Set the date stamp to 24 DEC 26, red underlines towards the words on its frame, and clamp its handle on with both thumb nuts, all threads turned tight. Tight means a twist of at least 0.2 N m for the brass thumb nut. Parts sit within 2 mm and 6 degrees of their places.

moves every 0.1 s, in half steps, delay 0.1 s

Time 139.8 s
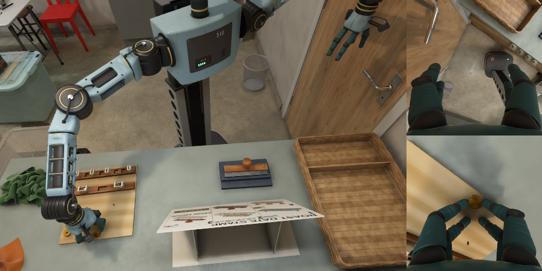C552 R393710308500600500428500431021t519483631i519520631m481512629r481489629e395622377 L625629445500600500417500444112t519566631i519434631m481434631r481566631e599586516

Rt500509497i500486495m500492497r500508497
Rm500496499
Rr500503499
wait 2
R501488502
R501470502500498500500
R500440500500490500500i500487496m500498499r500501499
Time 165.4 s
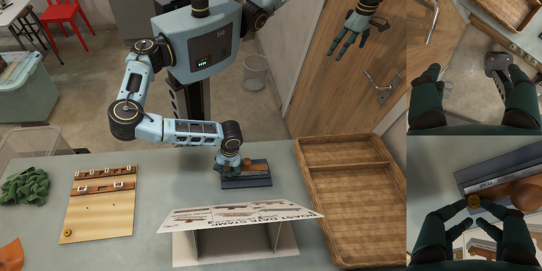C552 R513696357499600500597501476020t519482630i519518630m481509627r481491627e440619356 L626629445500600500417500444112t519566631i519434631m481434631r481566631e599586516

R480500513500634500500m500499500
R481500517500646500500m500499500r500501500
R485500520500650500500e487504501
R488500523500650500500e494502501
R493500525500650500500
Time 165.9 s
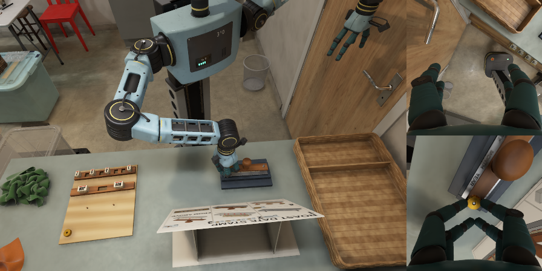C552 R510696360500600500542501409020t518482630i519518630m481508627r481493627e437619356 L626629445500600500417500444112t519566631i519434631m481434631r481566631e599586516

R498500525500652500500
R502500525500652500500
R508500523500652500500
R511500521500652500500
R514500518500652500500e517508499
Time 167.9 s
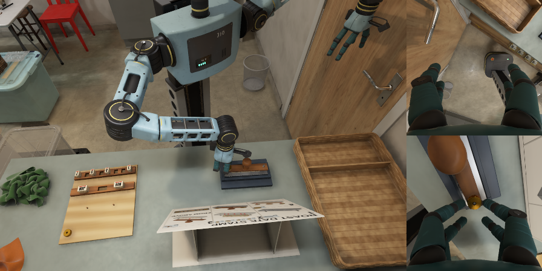C552 R510696362499600501490500401029t518477631i519523631m481522630r481478631e437620356 L626629445500600500417500444112t519566631i519434631m481434631r481566631e599586516

R504498479500350500500t500502500i500497500m500498500r500503500
R509498481500350500500t500506498i500492498m500492498r500508498
R513500484500350500500t500502500i500498500m500499500r500502500e519496498
R516500487500352500500t500499501i500501501m500501501r500498501e521490498
R514500492500376500500t500498501
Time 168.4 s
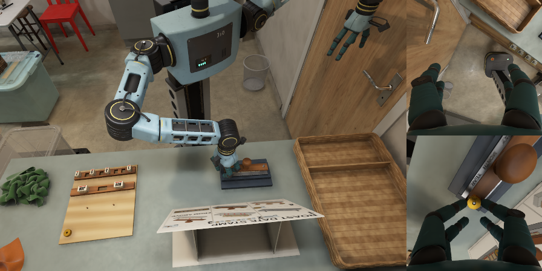C552 R512696358499600500578501438023t518480630i519520630m481519630r481482630e439619356 L626629445500600500417500444112t519566631i519434631m481434631r481566631e599586516

R509500496500418500500r500498501
hold
hold
R498498501
hold
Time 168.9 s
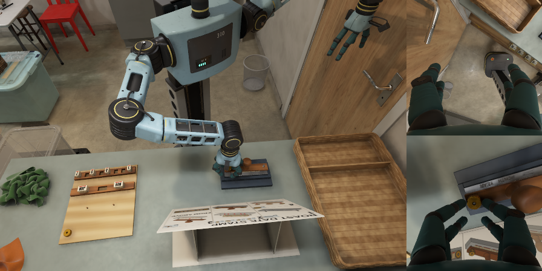C552 R513696357499600500598501479027t518479631i519521631m481521631r481479631e441618356 L626629445500600500417500444112t519566631i519434631m481434631r481566631e599586516

hold
R498500501500498500500t500502499i500496499m500497499r500503499
R498500501500502500500t500505499i500491498m500492498r500508498
R493500503500540500500t500501499i500497499m500498499r500502499
R485498506500586500500t500503499i500494498m500495498r500505498
R481498511499624498500t500507498i500490496m500492497r500508497
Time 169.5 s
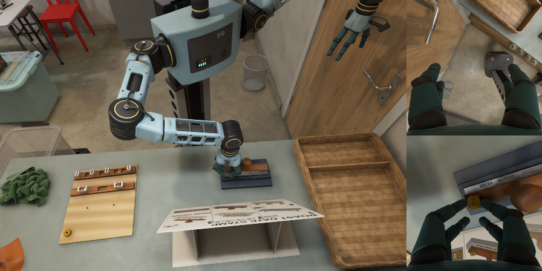C552 R513696357499600500593501464022t518480630i519519631m481517630r481484630e440618356 L626629445500600500417500444112t519566631i519434631m481434631r481566631e599586516

R480500515499642498500t500508498i500488496m500490497r500510497
R482500519499648498500t500508498i500488496
R485500522500650500500i500487496m500495499r500505499
R490500522500650500500t500508498e494500501
R495500524500652500500
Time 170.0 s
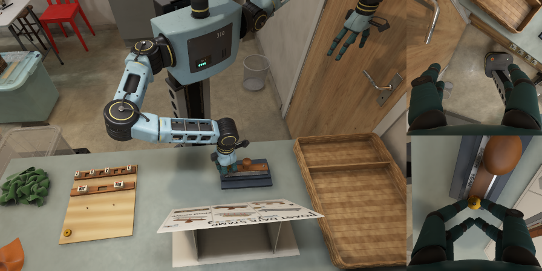C552 R510696361499600500523500403020t518482630i519518631m481507627r481493627e437620356 L626629445500600500417500444112t519566631i519434631m481434631r481566631e599586516

R500500524500652500500
R503500523500652500500
R507500521500652500500
R512500519500652500500
R515500515500652500500e519504498
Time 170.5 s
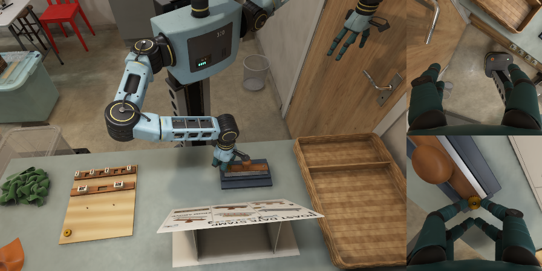C552 R511696365500600501429500430020t518482630i519518631m481507627r481493627e438621356 L626629445500600500417500444112t519566631i519434631m481434631r481566631e599586516

R518500512499644498500t500506498i500490496e517508499
R512500508499604498500t500502500i500496499m500499500r500501500e517500499
Rt500499500i500501500m500501500r500499500e511502500
R501500502500522500500t500497500i500503500m500503500r500497500
R496500502500498500500t500495500i500504500m500505500r500495500
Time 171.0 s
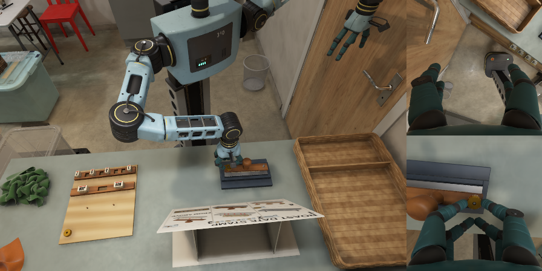C552 R514696366500600500401500487023t518481631i519520631m481508627r481492628e440622356 L626629445500600500417500444112t519566631i519434631m481434631r481566631e599586516

R491498500500454500500
R485498496500410500500t500499500m500507501r500492501
R482498493500376500500m500509502r500491502
R480500489500360500500t501500500m500509503r500491503
R482500484500354500500
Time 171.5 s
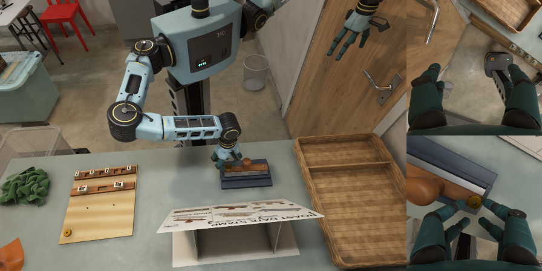C552 R512696365500600500422500438029t518478631i519523631m481518629r481482629e438621356 L626629445500600500417500444112t519566631i519434631m481434631r481566631e599586516

R485500480500352500500t500499500m500504501r500496501
R489500479500352500500m500503501r500497501e494492501
R493498479500352500500e500490500
R498498479500352500500e502490499
R502498480500352500500i500499500r500501500e508490499
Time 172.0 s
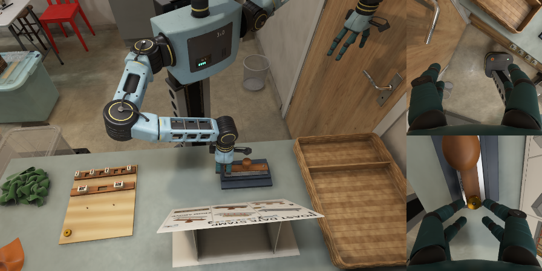C552 R510696361500600500510500400030t518477631i519523631m481523631r481477631e437620356 L626629445500600500417500444112t519566631i519434631m481434631r481566631e599586516

R506500480500352500500t500503500i500494499m500495499r500506499
R512498482500350500500t500502500i500498500m500498500r500502500
R513500485500350500500t500503500i500495499m500495499r500505499
R516500491500358500500t500504500i500496500m500496500r500504500
R513500494500392500500t500504500
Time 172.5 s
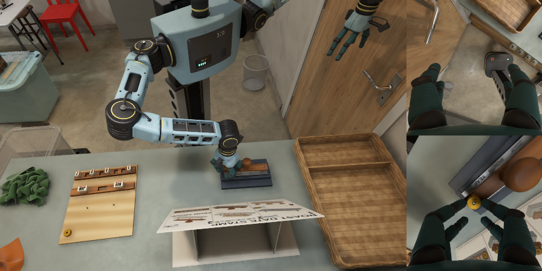C552 R512696358500600500589500454023t518480631i519519631m481518630r481482631e439619356 L626629445500600500417500444112t519566631i519434631m481434631r481566631e599586516

R506500498500442500500t500501500i500499500m500499500r500501500
R496498502500514500500t500503499i500494498m500496499r500504499
R487500506500578500500t500506498i500489496m500491497r500509497
R481500511500622500500t500507497i500487495m500490496r500510496e487500501
R480500513500642500500t500509497i500486495m500491496r500509496e487498501
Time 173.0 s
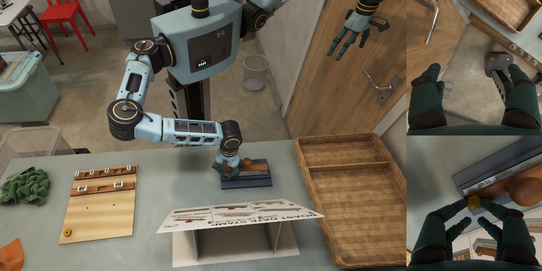C552 R512696358499600500586501448020t518481631i519518630m481510628r481490628e439619356 L626629445500600500417500444112t519566631i519434631m481434631r481566631e599586516

R482498519500648500500m500494498
R485498522500650500500
R491500524500652500500m500498500r500502500
R495500524500652500500
R500500524500652500500
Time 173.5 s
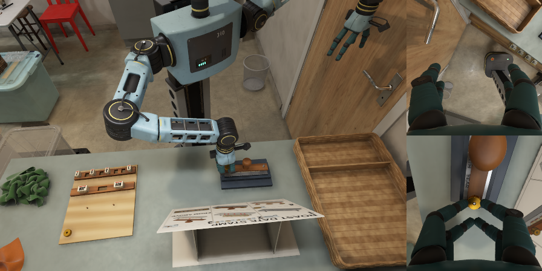C552 R510696361500600501502501400019t518482630i519518631m481507627r481493627e437620356 L626629445500600500417500444112t519566631i519434631m481434631r481566631e599586516

R503500523500652500500e506504499
R508500523500652500500
R512500519500652500500
R515500515500652500500
R518500512500644500500t500506499i500490497
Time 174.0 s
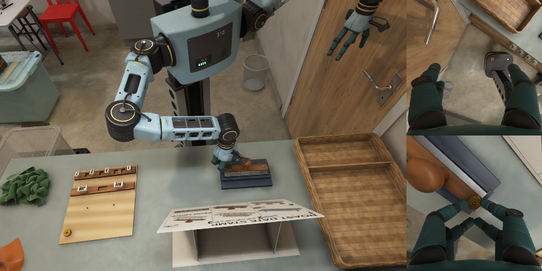C552 R512696365500600500416500446019t518482630i519518631m481507628r481493628e438621356 L626629445500600500417500444112t519566631i519434631m481434631r481566631e599586516

R512498508500604500500t500502500i500497499m500499500r500501500
Rt500499500i500501500m500501500r500499500
R501500502500522500500t500497500i500503500m500503500r500497500
R498500501500496500500t500496499i500504500m500505500r500495500
R491500500500454500500
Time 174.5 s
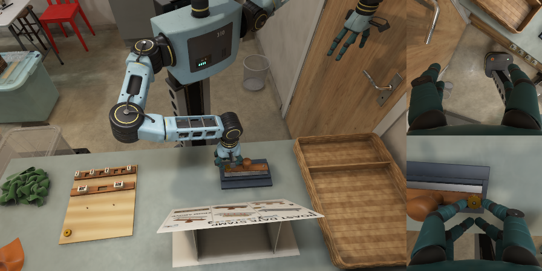C552 R514696366500600500401500487026t518479631i519521631m481510628r481491628e440622356 L626629445500600500417500444112t519566631i519434631m481434631r481566631e599586516

R485498496500410500500t500499500i500501500m500507501r500492501e491488500
R479498492500376500500i500501500m500509502r500491502
R480498489500360500500t500500501m500509503r500491503
R483500486500354500500r500493502
R486500482502352499500t500499500m500504501
